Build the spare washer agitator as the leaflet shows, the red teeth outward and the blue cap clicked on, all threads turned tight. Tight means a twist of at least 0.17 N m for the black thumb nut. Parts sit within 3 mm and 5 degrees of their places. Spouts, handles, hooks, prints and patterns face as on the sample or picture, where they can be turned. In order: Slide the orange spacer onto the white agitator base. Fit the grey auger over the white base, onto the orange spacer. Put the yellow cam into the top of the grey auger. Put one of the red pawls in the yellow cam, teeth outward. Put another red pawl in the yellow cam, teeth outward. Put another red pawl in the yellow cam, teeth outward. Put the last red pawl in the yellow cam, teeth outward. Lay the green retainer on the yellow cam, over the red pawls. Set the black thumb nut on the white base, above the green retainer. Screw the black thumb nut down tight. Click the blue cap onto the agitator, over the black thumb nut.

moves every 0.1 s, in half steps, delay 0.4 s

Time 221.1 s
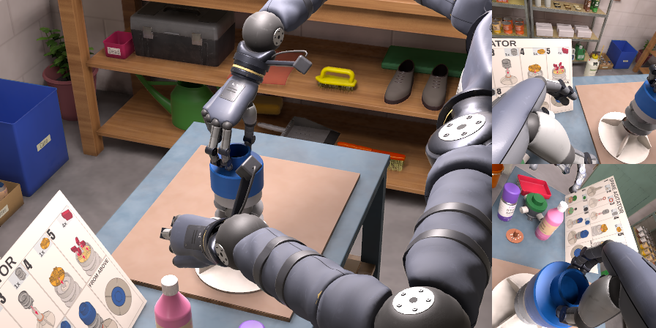C533 R491696558500600499436499423046t515515624i524576625m506575625r490543555l478542550e557630636 L482695499522570568595500470082t515502624i524405625m506404625r490460566l479461559e540645394

R501500502
hold
hold
R500502500
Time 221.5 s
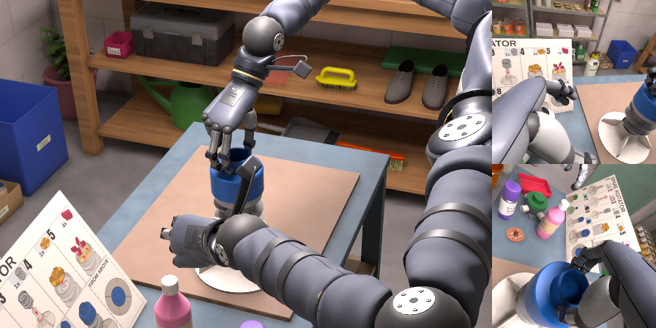C533 R491698558500600500436500423046t515515624i524576625m506575625r490543555l478542550e556631636 L482695499522570568595500470082t515502624i524405625m506404625r490460566l479461559e540645394

R500504500
R500508500
R501512502
R501516502
R501522502
R501526502
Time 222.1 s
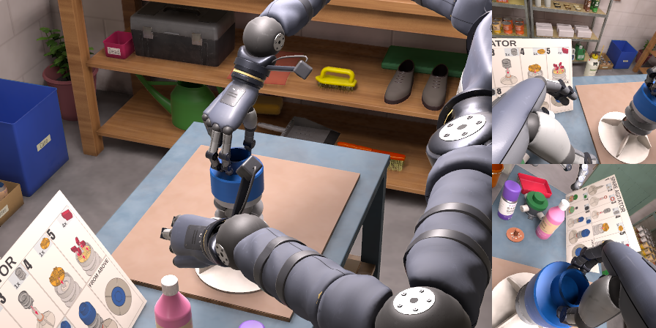C533 R491698558500600499436499424046t514515624i524576625m506575625r490543555l478542550e556631636 L482695499522570568595500470082t515502624i524405625m506404625r490460566l479461559e540645394

R501530502t503523495
R499532503
hold
hold
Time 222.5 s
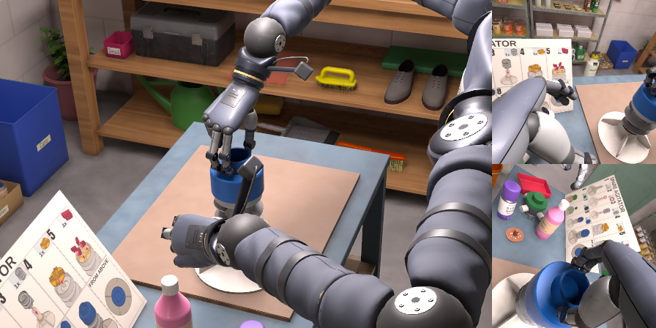C533 R491698558499600499435499424046t514515624i524575625m506575625r490543555l478542550e556631636 L482694499522570568595500470082t515502624i524405625m506404625r490460566l479461559e540645394

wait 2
R500528504
R500524504
R500516504
R502508504
R502502504499500498500
R501498502
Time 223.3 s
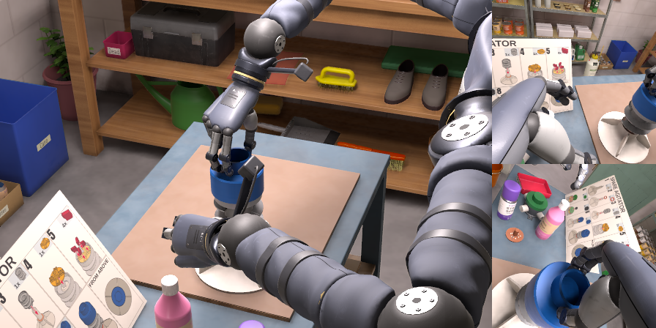C533 R491698558499600499436499424046t514514624i524575625m506574624r490543555l478542550e556631636 L483695499522570568595500470082t515502624i524405625m506404625r490460566l479461559e540645394

R501496502
hold
hold
R500498500t501523496
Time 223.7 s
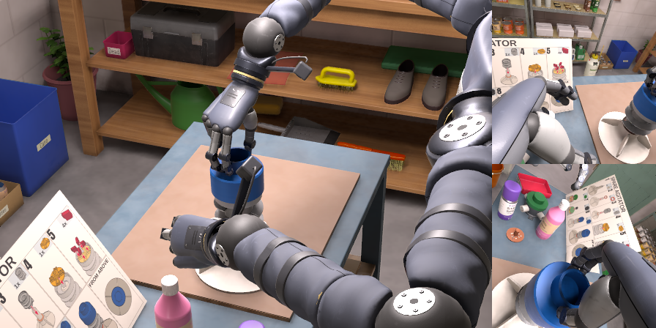C533 R491698558500600499436499423046t515514624i524575625m506575625r490543555l478542550e556631636 L482695499522570568595500470082t515502624i524405625m506404625r490460566l479461559e540645394

hold
hold
R500500500
R500502500
R500508500
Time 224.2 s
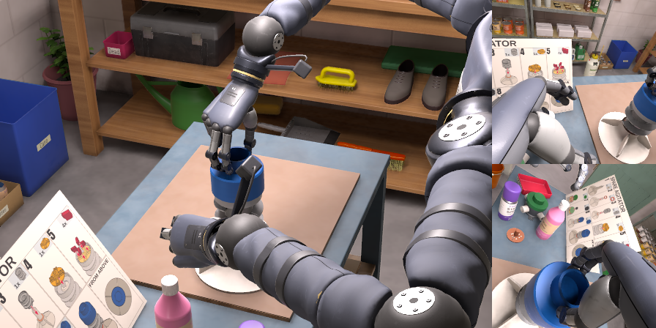C533 R491697558500600499436499423046t515514624i524575625m506575625r490543555l478542550e556631636 L482695499522570568595500470082t515502624i524405625m506404625r490460566l479461559e540645394

R500512500
R501514502
R501520502e496504497
R501526502e496504497
R501530502
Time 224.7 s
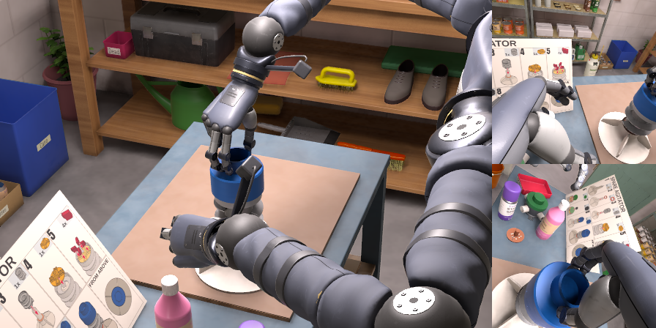C533 R491698558500600499436499424046t514514624i524575625m506575625r490543555l478542550e556632636 L482695499522570568595500470082t515502624i524405625m506404625r490460566l479461559e540645394

R501536502
R499540503
R500540504
R500542504
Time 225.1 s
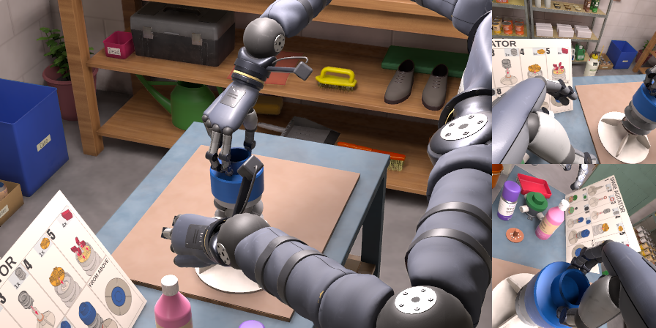C533 R491698558499600499436499424046t514514624i524575625m506575625r490543555l478542550e556631636 L483694499522570568595500470082t515502624i524405625m506404625r490460566l479461559e540645394

hold
hold
hold
R500538504
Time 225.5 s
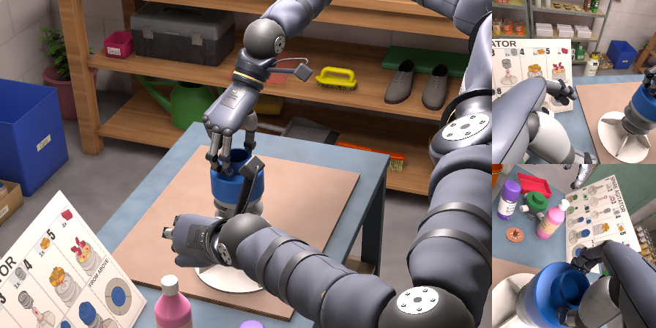C533 R491699557499600499435499424046t514513623i524574625m506574624r490543555l478542550e556631635 L483694498522570568595500470082t515502624i524405625m506404625r490460566l479461559e540645394

R500536504
R500528504
R503520505
R502512504
R502504504
R502498504
R502496504
R501496502
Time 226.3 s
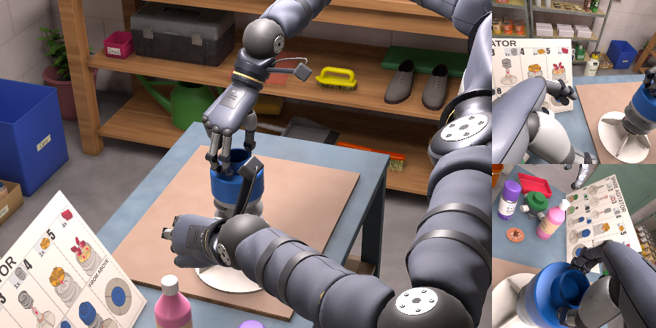C533 R491698558500600499436499424046t514514623i524574625m506574624r490543555l478542550e556631636 L482695499522570568595500470082t515502624i524405625m506404625r490460566l479461559e540645394

R501494502
hold
R500496500
hold
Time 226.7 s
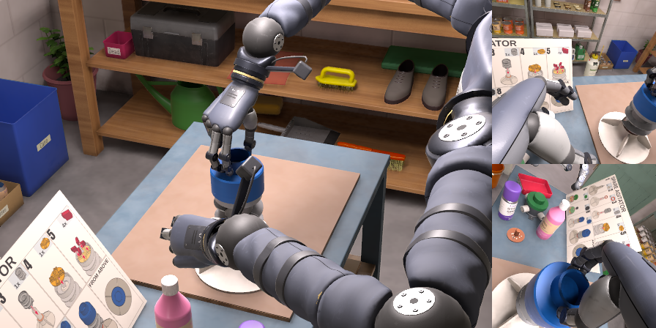C533 R491698558500600499436499423046t514514624i524575625m506575625r490543555l478542550e556631636 L482695499522570568595500470082t515502624i524405625m506404625r490460566l479461559e540645394

hold
R500500500
hold
R502502499
R503502501
hold
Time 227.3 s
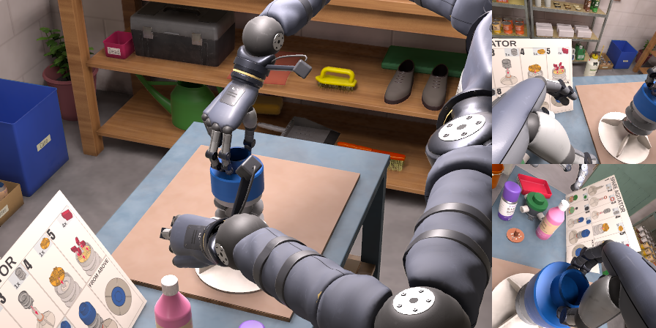C533 R491698558500600499436499424046t514514624i524575625m506575625r490543555l478542550e556631636 L482695499522570568595500470082t515502624i524405625m506404625r490460566l479461559e540645394

hold
hold
hold
hold
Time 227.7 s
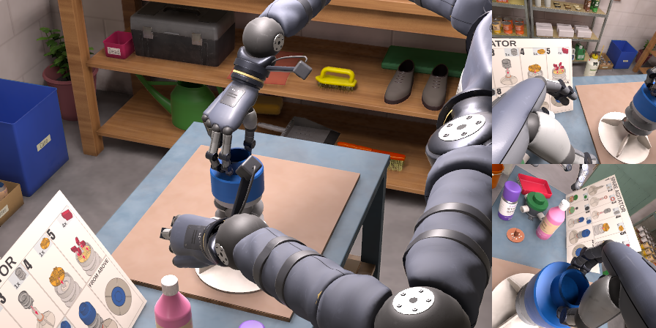C533 R491698558500600499436499424046t514514624i524575625m506575625r490543555l478542550e556631636 L482695499522570568595500470082t515502624i524405625m506404625r490460566l479461559e540645394

R501502502
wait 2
Rt501512499i499494499m500494499
Rt500499500i500499500m500499500
Rt500499500i500501500m500501500
Rt500498500i500503500m500503500
Rt500497500i500504500m500504500
Rt500493500i500509500m500509500r500499502l500499501
Ri500510500m500512500r500498506l501498505
Ri500507500m500511500r500499504l500499504
Rt501499500m500508499r500498504l501499506
Rm500503500r500499505
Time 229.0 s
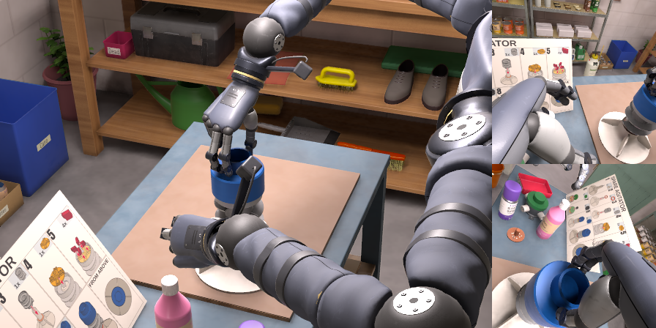C533 R491698558500600499436499424054t514511624i524580625m506579625r490543556l478542550e556632636 L482695499522570568595500470082t515502624i524405625m506404625r490460566l479461559e540645394

R500498500m500498500l501499504
R500492500m500496500r500501503
R500484500r500500502
R500474500e504480498
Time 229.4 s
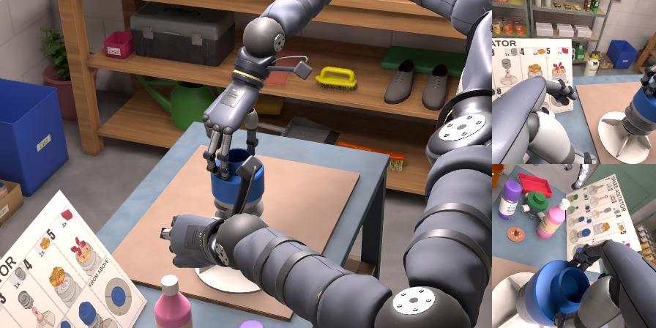C533 R491698558500600499436499424069t515506624i524588625m506592625r490540561l478540556e557632636 L482695499522570568595500470082t515502624i524405625m506404625r490460566l479461559e540645394

R504466503r500500501
R509458504
R519452510
R528444519498500496500
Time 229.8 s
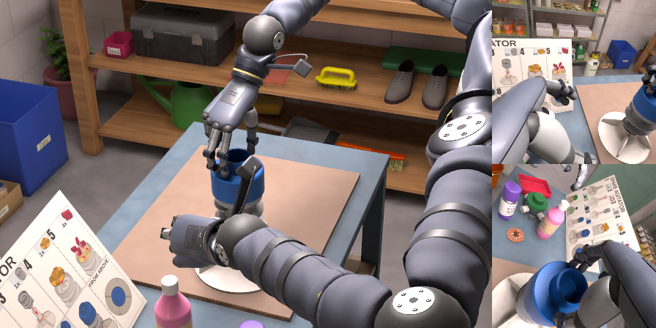C533 R491696558500600499436499424067t515506624i524588625m506588625r490540565l479539559e557630636 L482695499522570568595500470082t515502624i524405625m506404625r490460566l479461559e540645394

R541444526494500492500
R552450534488500486500
R557458540484500482500
R560466541482500478500e557510536
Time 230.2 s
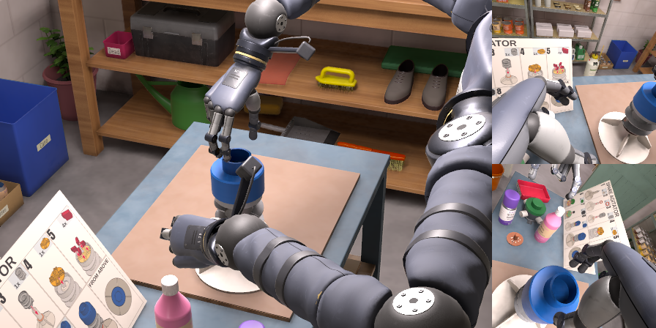C533 R494687560500600499436499424067t515506624i524588625m506588625r490540566l479539559e562625639 L482695499522570568595500470082t515502624i524405625m506404625r490460566l479461559e540645394

R553476536484498479500
R537484523488498486500
R520492512494500492500
R507496505
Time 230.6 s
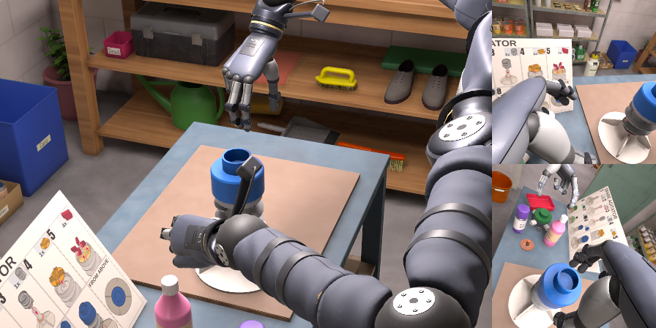C533 R503677566509599491435499424067t515506624i524588625m506588625r490540566l479539559e570626645 L482695499522570568595500470082t515502624i524405625m506404625r490460566l479461559e540645394

hold
hold
hold
hold
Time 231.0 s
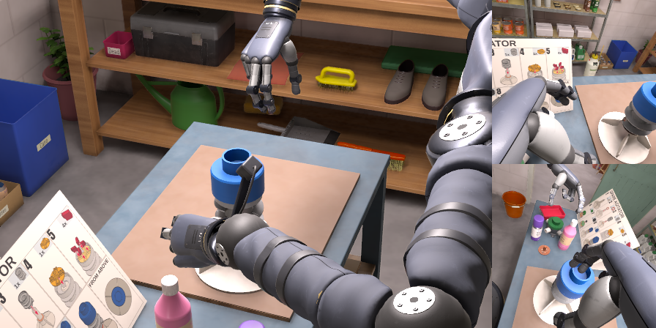C533 R512673571519597483436499423067t515506624i524588625m506588625r490540566l479539559e578628650 L482695499522570568595500470082t515502624i524405625m506404625r490460566l479461559e540645394

hold
hold
hold
hold
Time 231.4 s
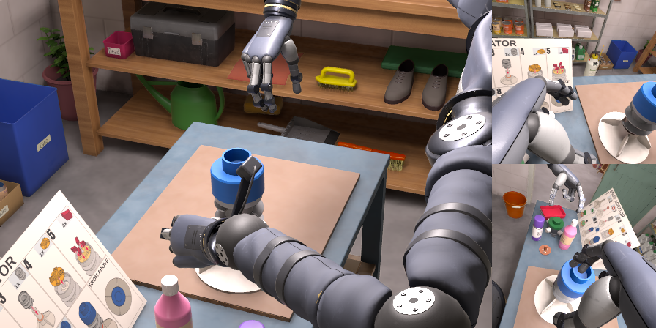C533 R512673571519597483436499423067t515506624i524588625m506588625r490540566l479539559e578628650 L482695499522570568595500470082t515502624i524405625m506404625r490460566l479461559e540645394

hold
hold
hold
hold
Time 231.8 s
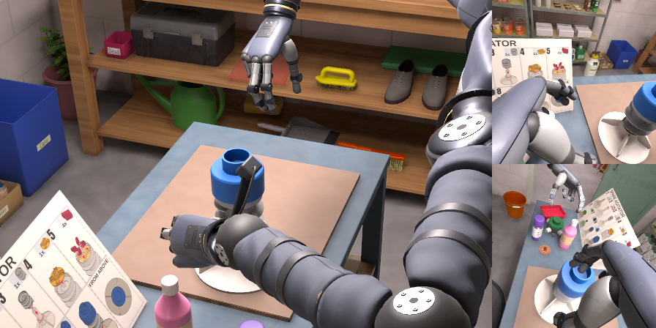C533 R512673571519597483436499423067t515506624i524588625m506588625r490540566l479539559e578628650 L482695499522570568595500470082t515502624i524405625m506404625r490460566l479461559e540645394

hold
hold
R500500500
done
